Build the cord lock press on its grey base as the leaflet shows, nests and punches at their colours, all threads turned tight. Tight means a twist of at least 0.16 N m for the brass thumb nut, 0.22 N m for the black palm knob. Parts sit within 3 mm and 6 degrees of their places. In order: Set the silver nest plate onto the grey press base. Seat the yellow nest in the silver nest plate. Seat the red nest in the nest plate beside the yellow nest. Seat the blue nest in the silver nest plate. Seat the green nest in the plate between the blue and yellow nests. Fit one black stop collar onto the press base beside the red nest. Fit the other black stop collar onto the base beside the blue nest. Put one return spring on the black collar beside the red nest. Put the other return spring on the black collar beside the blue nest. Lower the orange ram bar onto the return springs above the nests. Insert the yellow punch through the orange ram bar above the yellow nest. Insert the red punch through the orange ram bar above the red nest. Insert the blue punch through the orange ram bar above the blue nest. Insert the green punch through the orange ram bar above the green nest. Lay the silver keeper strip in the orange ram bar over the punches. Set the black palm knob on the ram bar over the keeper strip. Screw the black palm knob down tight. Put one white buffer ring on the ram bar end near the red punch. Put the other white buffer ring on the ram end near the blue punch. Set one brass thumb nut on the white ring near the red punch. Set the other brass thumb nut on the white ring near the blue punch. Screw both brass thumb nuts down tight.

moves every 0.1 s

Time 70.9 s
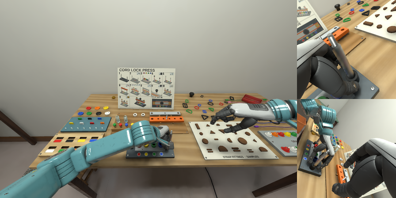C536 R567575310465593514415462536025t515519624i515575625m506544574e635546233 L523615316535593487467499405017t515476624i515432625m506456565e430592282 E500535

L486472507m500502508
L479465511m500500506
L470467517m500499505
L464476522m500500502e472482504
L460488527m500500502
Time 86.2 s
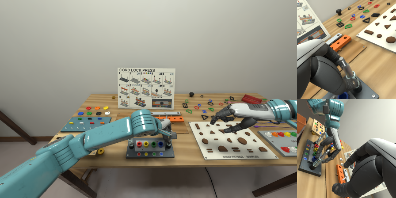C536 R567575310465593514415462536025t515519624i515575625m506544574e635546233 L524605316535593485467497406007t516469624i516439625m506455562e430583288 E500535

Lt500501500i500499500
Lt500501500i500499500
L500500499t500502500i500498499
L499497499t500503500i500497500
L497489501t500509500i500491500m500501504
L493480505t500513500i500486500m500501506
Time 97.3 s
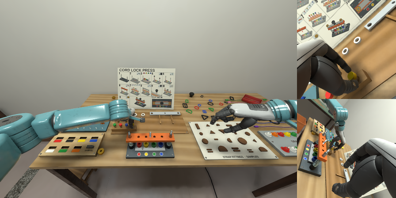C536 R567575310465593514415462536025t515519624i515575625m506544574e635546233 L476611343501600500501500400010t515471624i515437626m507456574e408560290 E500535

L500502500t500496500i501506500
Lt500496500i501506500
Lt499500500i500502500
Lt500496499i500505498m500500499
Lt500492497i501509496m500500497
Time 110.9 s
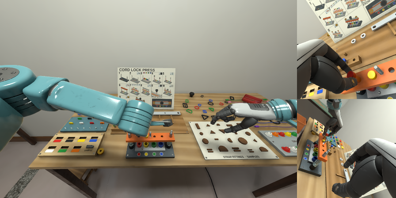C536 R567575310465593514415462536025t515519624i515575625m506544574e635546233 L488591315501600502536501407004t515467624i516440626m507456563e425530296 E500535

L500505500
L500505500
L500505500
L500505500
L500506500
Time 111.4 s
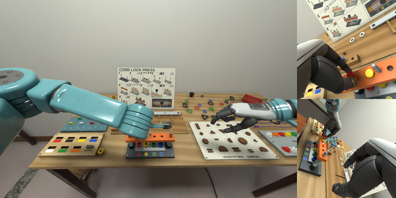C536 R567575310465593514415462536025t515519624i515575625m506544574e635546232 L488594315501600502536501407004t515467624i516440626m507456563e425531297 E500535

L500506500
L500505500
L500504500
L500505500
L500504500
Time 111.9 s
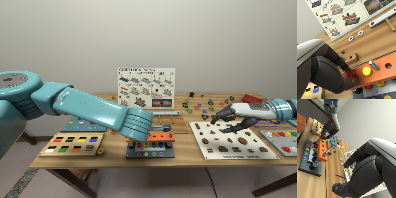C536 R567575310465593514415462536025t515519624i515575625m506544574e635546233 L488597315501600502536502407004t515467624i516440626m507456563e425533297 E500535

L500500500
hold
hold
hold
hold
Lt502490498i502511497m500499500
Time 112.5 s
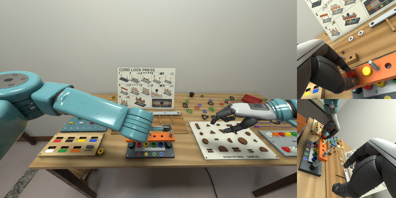C536 R567575310465593514415462536025t515519624i515575625m506544574e635546233 L488596315501600502536501407004t515467624i516440626m507456563e425533297 E500535

Lt502491498i502510497
Lt501496499i501504499
L500501500t499500500i499500500m500501500
Lt499501500i499499500
Lt500502500i500498500
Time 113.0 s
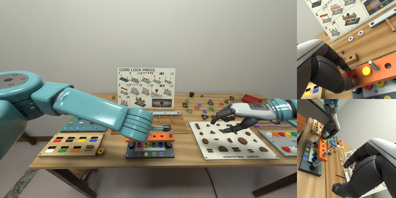C536 R567575310465593514415462536025t515519624i515575625m506544574e635546233 L488596315501600502536501407005t515468625i515438626m507456563e425533297 E500535

L500500500t500503499i500498499
L500499500t500504499i500496499
L500493500t500509500i500491500m500502503
L500486500t500506500i500493500m500500507
L499483503500504500500m499500508
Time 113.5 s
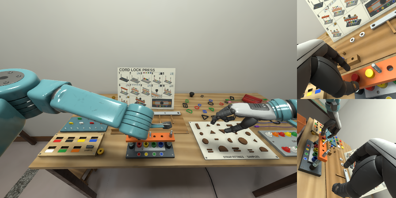C536 R567575310465593514415462536025t515519624i515575625m506544574e635546233 L488593315501600502535501406017t515476624i515430625m507457568e425532297 E500535

L499486508500510500500t500501500m499499507
L497495519499515500500m500499505
L495505532499517500500m500500502
L490512538500517500500m500500502e477507494
L485515538500518500500m500500501
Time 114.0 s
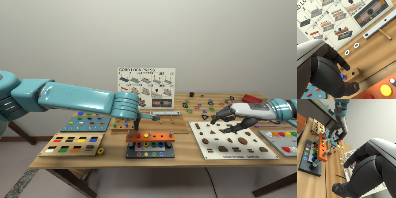C536 R567575310465593514415462536025t515519624i515575625m506544574e635546232 L485593329501600500508500400018t515476624i516430625m506457574e415532294 E500535

L478517533500519500500
L471518528500518500500
L468520523500518500500
L468522518500518500500
L476521512500515500500
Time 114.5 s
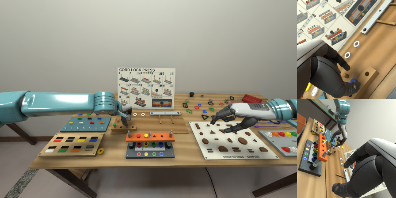C536 R567575310465593514415462536025t515519624i515575625m506544574e635546233 L470604342501600499475500403018t515476624i516430625m506457574e400539288 E500535

L487516506500511500500e490505494
L496510502500507501500
hold
hold
L501504499500499499500
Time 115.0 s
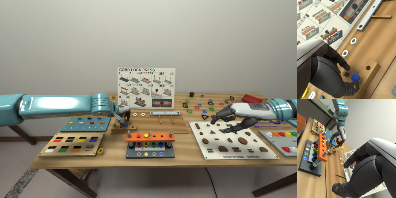C536 R567575310465593514415462536025t515519624i515575625m506544574e635546233 L468607343500600499467499406018t515476624i516430625m506457574e397540286 E500535

L501508499t500496500i499504500
L500510499
L500508500t500496500i500505500
L500505500t500496500i500505500
Li500505500
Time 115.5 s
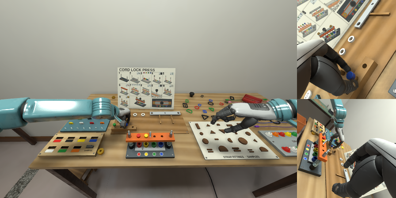C536 R567575310465593514415462536025t515519624i515575625m506544574e635546232 L468611342501600499467500405010t515471624i515435625m506457574e397542286 E500535

L500500500t500497500i500505500
Lt500497500i501505500
Lt500497500i501505500
Lt500499500i500501500
Lt500497499i500504498
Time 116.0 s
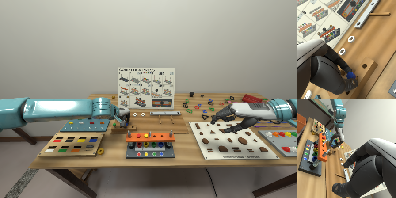C536 R567575310465593514415462536025t515519624i515575625m506544574e635546233 L468611342501600499468500405006t515469624i516439626m506457574e397542286 E500535

Lt501493498i501508497m500500497
Lt501491497i502509497
Li501508498m500500497
Lm500500497
L500496500m500500497
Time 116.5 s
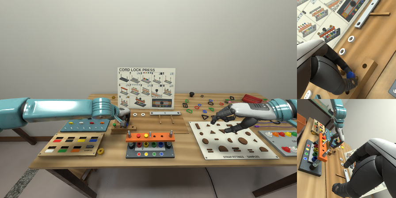C536 R567575310465593514415462536025t515519624i515575625m506544574e635546232 L468611342501600499468500405004t515468624i516440625m507456570e397542286 E500535

L500492500m500500497
L500487500
L500485500m500500497
L502482500
L506480499
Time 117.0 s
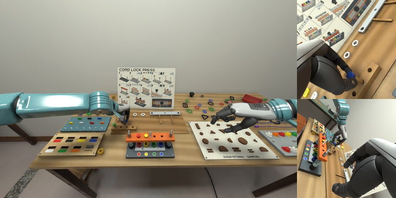C536 R567575310465593514415462536025t515519624i515575625m506544574e635546232 L469603342501600499468500405004t515468624i516440625m507456566e397539286 E500535

L520478495m500500497e513487507
L535477492e522485512
L545479490e532486516
L548482488m500499499e535489516
L547484483e536489514
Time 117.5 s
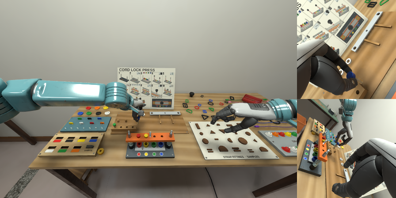C536 R567575310465593514415462536025t515519624i515575625m506544574e635546232 L489592337501600499468500405005t515468624i516440625m507456563e409533292 E500535

L545484478e535488511
L542484472e533487508
L539484468e533488506
L536487465e532488504
L532491466500501500500
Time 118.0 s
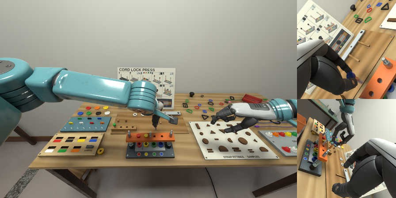C536 R567575309465593514415462536025t515519624i515575625m506544574e635546232 L510585321501600500468500405005t515468624i516440625m507455563e427526296 E500535

L523499475
L513507485
L505507494
hold
hold
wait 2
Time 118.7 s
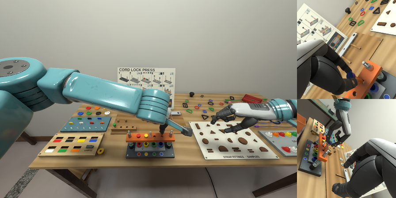C536 R567575310465593514415462536025t515519624i515575625m506544574e635546233 L515586316501600499467500406005t515468624i516440625m507455563e433526297 E500535

L499500501500500498500
L499500501501500498500
L499501501
L500503500
L501504500
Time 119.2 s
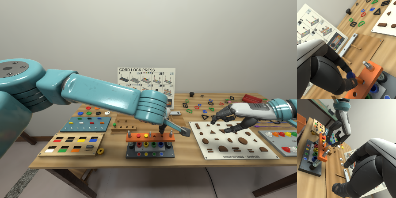C536 R567575310465593514415462536025t515519624i515575625m506544574e635546233 L514587316502600500467501406005t515468624i516440625m507455563e432527297 E500535

L500505500
L500505500
L500506500
L500506500
L500505500
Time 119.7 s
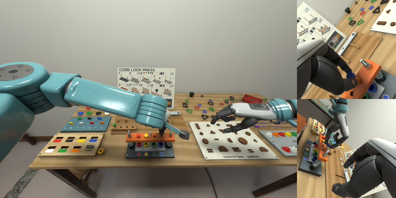C536 R567575310465593514415462536025t515519624i515575625m506544574e635546232 L515590316502600500467501406005t515468624i516440625m507455563e433529297 E500535

L500505500
L500505500
L500505500
L500505500
L500505500
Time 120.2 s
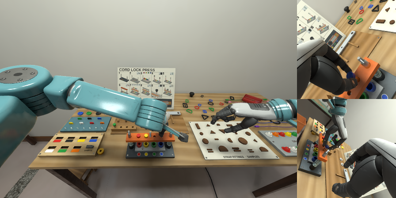C536 R567575310465593514415462536025t515519624i515575625m506544574e635546232 L515593316502600500467501406005t515468624i516440625m507455563e433530298 E500535

L500505500
L500506500
L500506500
L500505500
L500504500
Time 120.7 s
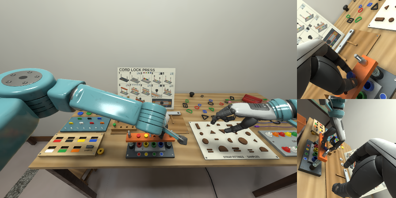C536 R567575310465593514415462536025t515519624i515575625m506544574e635546232 L515595316502600500467501406005t515468624i516440625m507455563e433532298 E500535

L500505500
L500504500
L500502500e500499500
L500500500
hold
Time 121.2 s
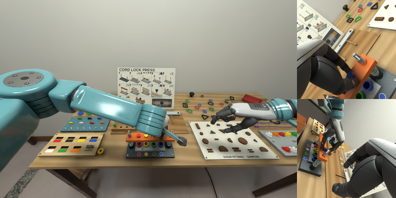C536 R567575310465593514415462536025t515519624i515575625m506544574e635546233 L515596316503600501467501406005t515468624i516441625m507455563e433532298 E500535

hold
hold
hold
hold
Lt501496499i501505498
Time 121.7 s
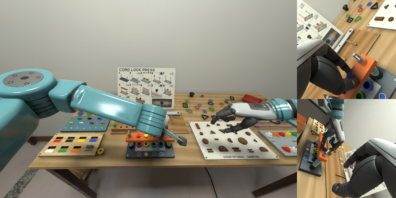C536 R567575310465593514415462536025t515519624i515575625m506544574e635546232 L515596316502600500467501406005t515468624i516441625m507455563e433532298 E500535

L500501499t500499500i500501500
Lt500501500i500499500
L499500499t500501500i500498500
Lt500502500i500498500
L500497500t500503500i499497500
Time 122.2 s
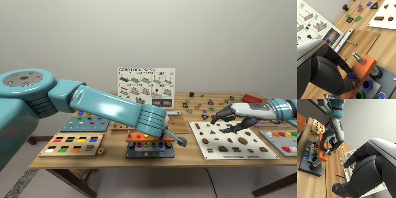C536 R567575310465593514415462536025t515519624i515575625m506544574e635546232 L514596316502600500467501406008t515470624i516439625m507455563e433532298 E500535

L500490500t500507500i499490500m500501503
L498482501t500505500m500500504
L490476504i500495500m500503506
L480475508m500501507
L467483514m499500506
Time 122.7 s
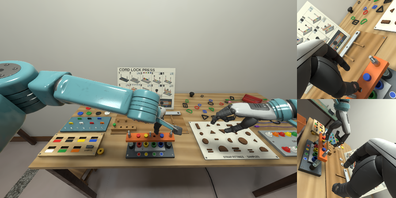C536 R567575310465593514415462536025t515519624i515575625m506544574e635546232 L510587317502600501467501406017t515476624i515430625m507458570e428528296 E500535

L457495518499500501500m500500502
L453504520m500500502
L453509520m500499502e459506486
L453511520m500499502e461508484
L453511520e462508482
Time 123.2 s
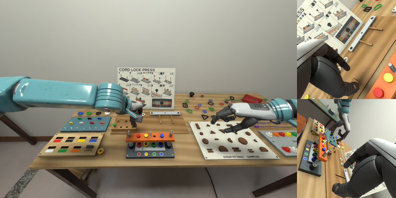C536 R567575310465593514415462536025t515519624i515575625m506544574e635546232 L484589328502600500467500406018t515476624i515430625m507457574e405530290 E500535

L453512519
L453512520
L454513520
L455516519
L458522517500500501500e482510485
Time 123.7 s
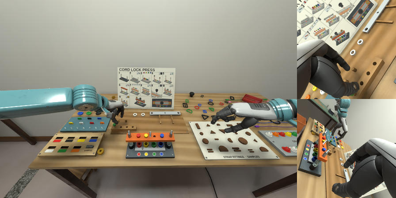C536 R567574309465593514415462536025t515519624i515575625m506544574e635546232 L459596339502600500467500406018t515476624i515430625m507457574e389536279 E500535

L464527515e486510488
L477526510e494510495
L489522505
L497512502
hold
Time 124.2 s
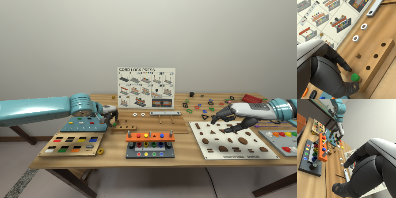C536 R567575309465593514415462536025t515519624i515575625m506544574e635546232 L451607342501600500467500406018t515476624i515430625m507457574e385541276 E500535

hold
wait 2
L501504500500499501500t500496501i500505500
L501508500
L501510499t500496500i500506500
L500508500t500494500i500506500
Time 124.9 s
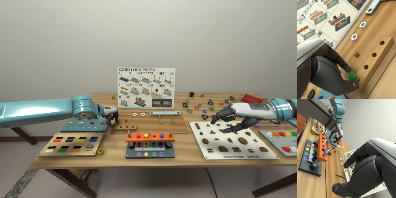C536 R567575309465593514415462536025t515519624i515575625m506544574e635546232 L451609342500600499468499405012t515472625i515435626m507457574e386542277 E500535

L500504500i500506500
Lt500495500i501506500
Li501506500
Lt500496499i501504499
Lt501492497i501507497m500500497
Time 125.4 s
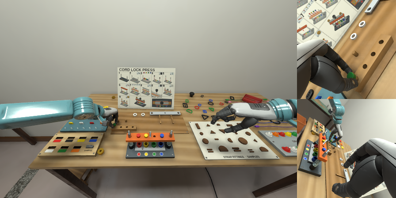C536 R567575309465593514415462536025t515519624i515575625m506544574e635546232 L451610342500600500468500405005t515469625i516440626m507456574e386543277 E500535

L500501500t501489496i501509496
Lt501490497m500500497
L500500500t501490497i502510497m500500497
Lm500500497
Lm500500497
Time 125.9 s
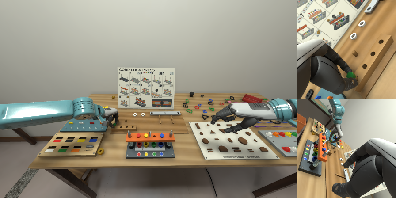C536 R567575309465593514415462536025t515519624i515575625m506544574e635546232 L451611342500600500468500405004t515467624i516440625m507456569e386543277 E500535

L500499500
L500496500m500500497
L500492500
L500488500
L500485500t501490498m500500497
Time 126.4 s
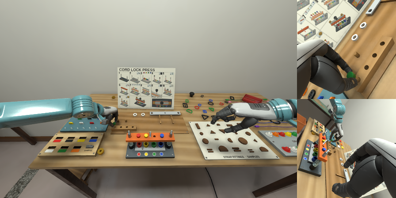C536 R567575309465593514415462536025t515519624i515575625m506544574e635546232 L451608342500600500468500405004t515467624i516440626m507456566e386541277 E500535

L501483500
L505483501
L519481506i501510497m500499499
L533481510e524487520
L543483512
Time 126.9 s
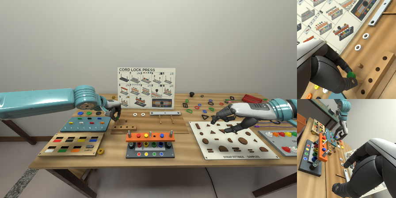C536 R567575310465593514415462536025t515519624i515575625m506544574e635546232 L459598344500600499468499405004t515467625i516440626m507455563e391537281 E500535

L546486513
L548488510
L548489506e538493520
L548487497e536490516
L545486487e532490512
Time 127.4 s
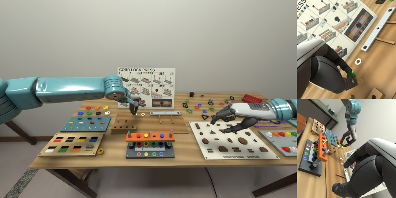C536 R567575310465593514415462536025t515519624i515575625m506544574e635546232 L483592348500600499468499405004t515467625i516440626m507455563e410533292 E500535

L539486475e524490507
L533488466e516488503
L526488459500501499500e512488501
L521490456e510488500
L519493455
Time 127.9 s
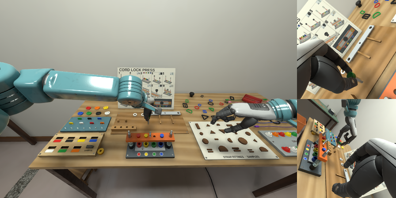C536 R567575310465593514415462536025t515519624i515575625m506544574e635546233 L500585330501600500467500406004t515467625i516440626m507455563e419527294 E500535

L517497457
L513503468
L508507481
L503506492
hold
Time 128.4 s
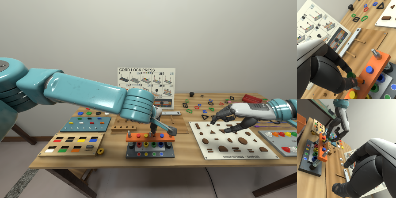C536 R567575310465593514415462536025t515519624i515575625m506544574e635546233 L506586316501600500467500406004t515467625i516440626m507455563e425526295 E500535

hold
Lt502490497
hold
L501501500
L501502501499500501500
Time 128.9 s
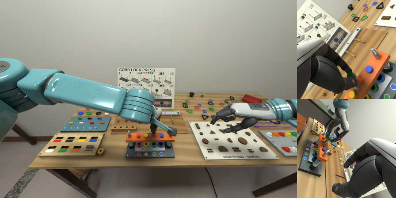C536 R567575310465593514415462536025t515519624i515575625m506544574e635546233 L506587316501600499467499406004t516467624i516440626m507455563e425526295 E500535

L501503501
L500505500
L500505500
L500505500
L500505500
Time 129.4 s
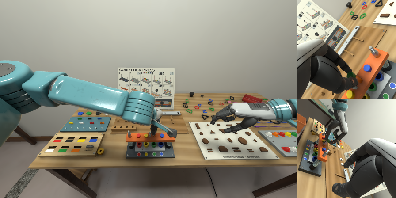C536 R567575310465593514415462536025t515519624i515575625m506544574e635546233 L506589316500600498467498406004t516467624i516440626m507455563e425527296 E500535

L500505500
L500505500
L500505500
L500505500
L500505500
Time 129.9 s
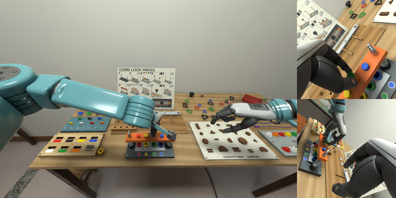C536 R567575310465593514415462536025t515519624i515575625m506544574e635546233 L506592316500600498467498406004t516467624i516440626m507455563e426529296 E500535

L500506500e501499500
L500506500e501499500
L500504500
L500505500
L500505500
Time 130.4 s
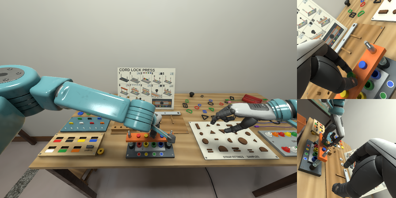C536 R567575310465593514415462536025t515519624i515575625m506544574e635546233 L506595316500600498467498406004t516467624i516440626m507455563e426530297 E500535

L500505500
L500505500
L500505500
L500503500
L500502500
hold
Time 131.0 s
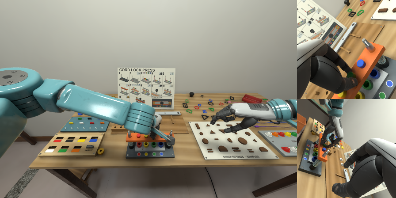C536 R567575310465593514415462536025t515519624i515575625m506544574e635546233 L506597316500600499467499406004t516467625i516441626m507455563e426531297 E500535

L500500500
hold
hold
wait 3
R496504506499503499500t500499500i500501500 Lt502492498i501508498
R492509513498507498500 L500501499t500497499i500503499
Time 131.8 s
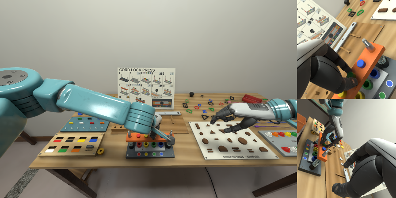C536 R566576311466593514415463538025t515519624i515575625m506544574e635548234 L506597316500600499467499406005t516467625i516440626m507455563e426531297 E500535

R486515523498511497500 Lt500501500i500499500
R481519530497515496500 L499500499t500501500
R478520535497517496500 Lt500502500i500498500
R478520536497518496500 L500498500t500502500i500498500
R478521535497518495500 L500491500t500505500i500494500m500500501
